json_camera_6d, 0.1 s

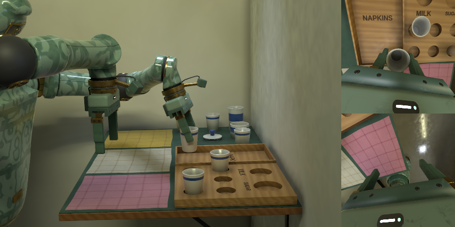R -151 67 1155, 4 98 21, -14 21 -97, 110. L 61 63 1421, 37 92 11, -26 22 -94, 53. Base. Camera 467, -4 -98 -21
{"right": {"position": [-0.151, 0.067, 1.155], "rotation": [0.990, -0.007, -0.143, -0.138, 0.210, -0.968], "gripper": 0.110}, "left": {"position": [0.061, 0.063, 1.421], "rotation": [0.893, -0.319, -0.319, -0.258, 0.218, -0.941], "gripper": 0.053}, "base": [0.000, 0.000, 0.000]}

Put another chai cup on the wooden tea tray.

{"right": {"position": [-0.152, 0.067, 1.154], "rotation": [0.990, -0.007, -0.143, -0.138, 0.211, -0.968], "gripper": 0.110}, "left": {"position": [0.061, 0.073, 1.374], "rotation": [0.865, -0.309, -0.395, -0.341, 0.214, -0.915], "gripper": 0.051}, "base": [0.000, 0.000, 0.000]}
